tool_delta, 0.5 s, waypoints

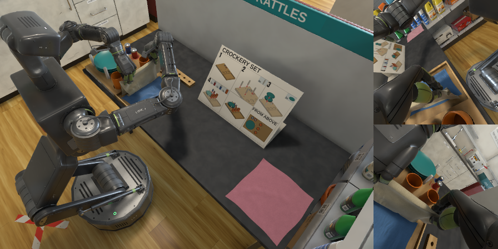R -173 823 977, 6 99 12, -70 -5 72, 0, tips 14 35 125, 25 50 126, 6 49 126, -10 43 56, -22 41 51. L -303 844 845, -9 100 -2, -70 -5 71, 0, tips 14 -38 126, 25 -48 125, 7 -51 126, -10 -43 56, -22 -42 51. Base. Camera 1753, 0 82 57, 100 0 0

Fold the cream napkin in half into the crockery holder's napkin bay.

R498525490504500489500t502514495i497492497m500493497r500500500l500500500 L499508493504500490501t502485495i497507497m499506497r500500500l500500500 B500500500
